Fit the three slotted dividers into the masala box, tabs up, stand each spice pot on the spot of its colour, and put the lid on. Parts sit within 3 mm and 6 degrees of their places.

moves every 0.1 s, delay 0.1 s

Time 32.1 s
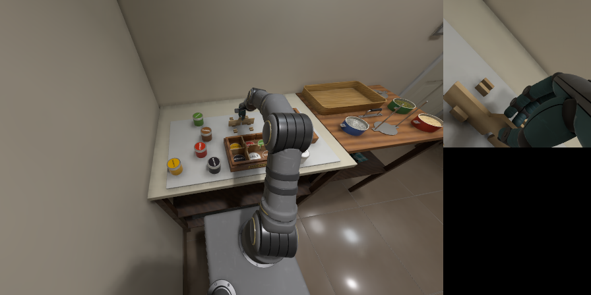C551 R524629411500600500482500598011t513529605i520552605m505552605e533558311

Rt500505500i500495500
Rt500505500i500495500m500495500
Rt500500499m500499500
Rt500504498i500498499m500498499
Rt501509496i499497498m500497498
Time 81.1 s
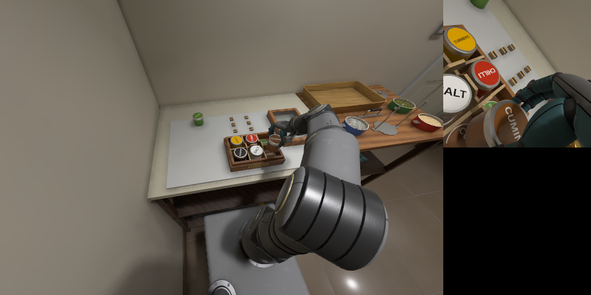C550 R552613355500600500465500594050t513508605i520570605m505571605e527544267

R500531500
R500530500
R500524501
R501517501t501513499i499493500m500494499
Rt500505500i500498500m500498500
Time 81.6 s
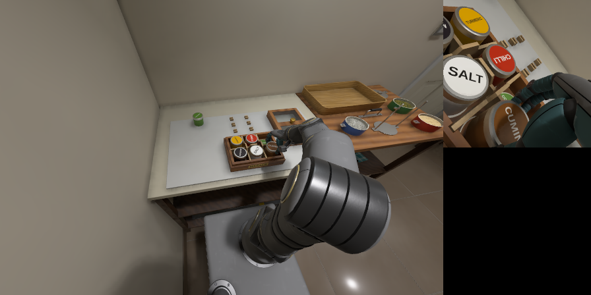C550 R552625355500600500465500594050t513508605i520570605m505571605e530544271

R500504500t500499500i500501500m500501500
Rt500499500i500501500m500501500
Rt500498500i500502500m500502500
R500500501t500498500i500502500m500502500
Rt500496500i500505500m500505500
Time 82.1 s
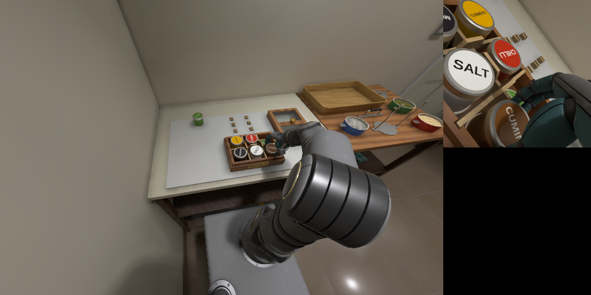C550 R552626355500600500465500594055t513505605i521572605m505573605e530544271

Rm500504500
hold
hold
Ri499500500
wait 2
R500492500
R498484502t500498500i500502500m500502500
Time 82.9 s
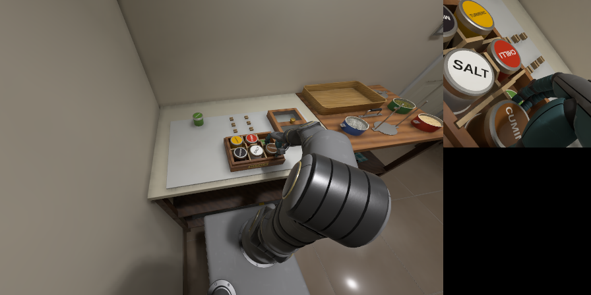C550 R552626355500600500465500594063t513502605i520577605m505577605e530544271

R489478508
R477479516
R462484526
R450489534
R443493539
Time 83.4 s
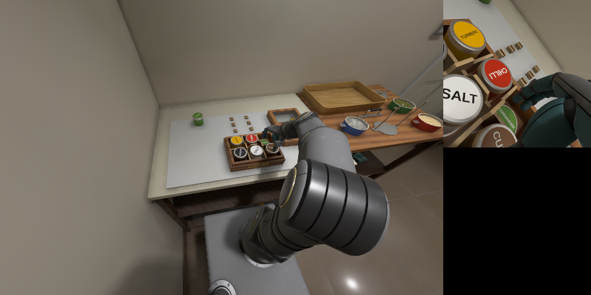C550 R542618362500600499465501594066t513500605i520579605m505579605e529544270

R439496541
R439498542
R438500542
R438501542
R438501542
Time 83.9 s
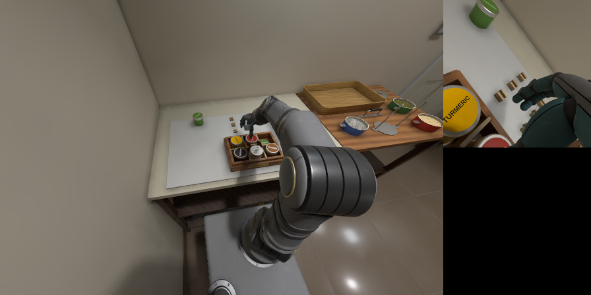C550 R520618377501600499465501594066t513500605i520579605m505579605e531545281

R438502542e506511546
R438503542
R439504541
R439504541
R439505541
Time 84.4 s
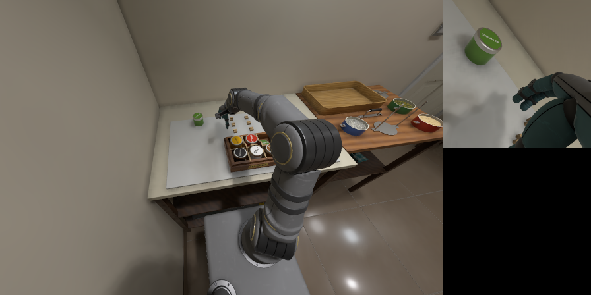C550 R495619393500600499465501594066t513500605i520579605m505579605e531551301

R440506541
R442508541
R445508538
R456509531
R468508522
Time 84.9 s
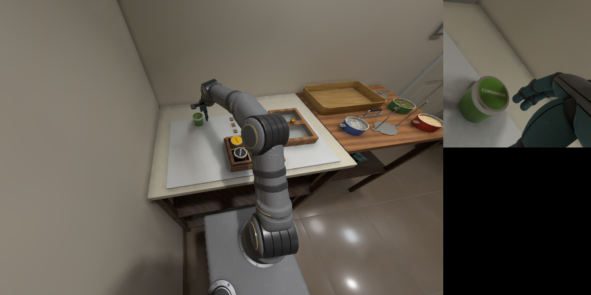C551 R468622410500600499465501594066t513500605i520579605m505579605e518567319

R483506513
hold
hold
hold
hold
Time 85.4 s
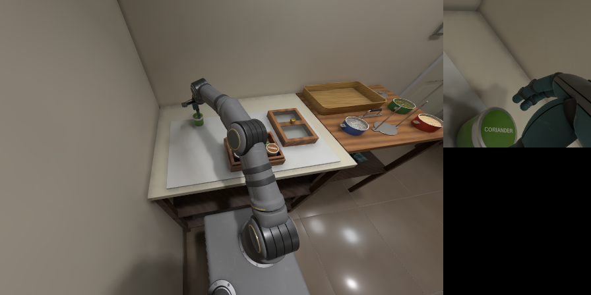C551 R464623414500600500465500594066t513500605i520579605m505579605e514572322

hold
hold
R501499500
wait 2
R501505499
R501511499
R501516499t500505500i500497500m500497500
R501516499t500502500i500498500m500498500
R501511500t500504500i500495500m500495500
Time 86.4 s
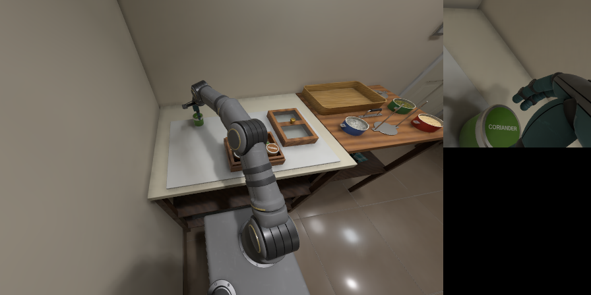C551 R464627413500600500465500594063t513502605i520577605m505578605e514572322

Rt500504500i500495500m500495500
Ri500495500m500495500
R501500500t500504500i500495500m500495500
Rt500504500i500495500m501495500
Rt500499500i501500500m501495500
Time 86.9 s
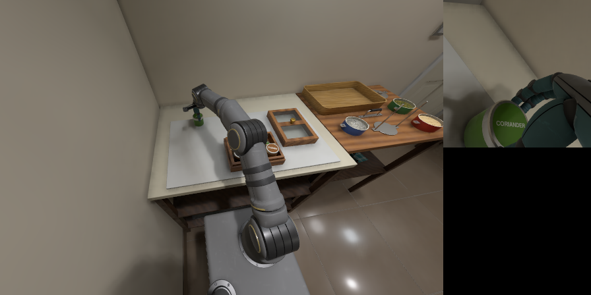C551 R464629413500600500465500594053t513506605i520572605m505571605e514572322

Rt500503500i500499500m500499500
Rt500510500i500496500m500497500
Rt501518499i499492500m499494499
R501499500t501518499
R503495499501501500500t501517498i499491499m500491498
R507490497501502500500i499490499
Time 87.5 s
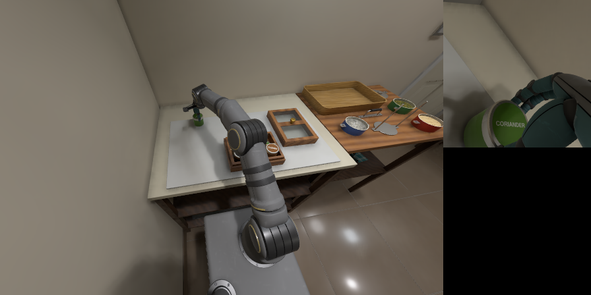C551 R464629413500600500466500594050t513508605i520571605m505570605e514572322

R520484491500505500500
R534481484500508500500t501517498
R549479477500511500500
R558478472500513500500
R563478470500514500500
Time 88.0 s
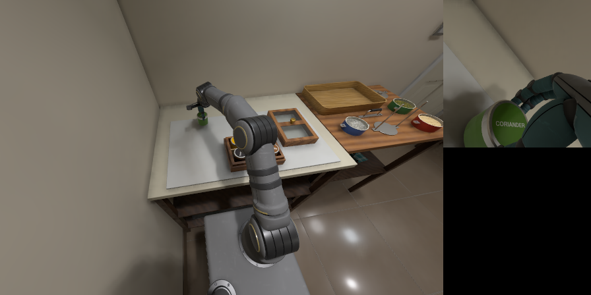C551 R475623408500600501474500597050t513507605i520570605m505570605e521560312

R565479469499515500500
R565480469499515500500
R566481469499516500500
R566482469499516500500
R566483469499515500500
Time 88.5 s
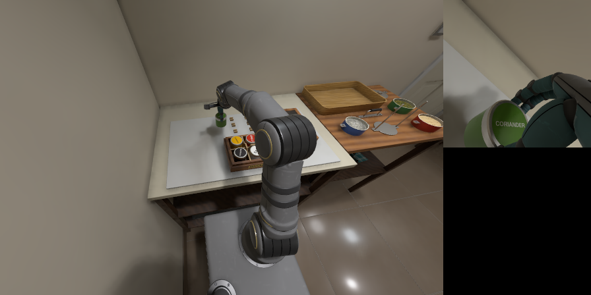C551 R501615396500600500495500600050t513507605i520570605m505570605e528549295

R566484468499515500500
R566485468500515499500
R567487468500516499500
R567490469499516499500
R565494470499515500500
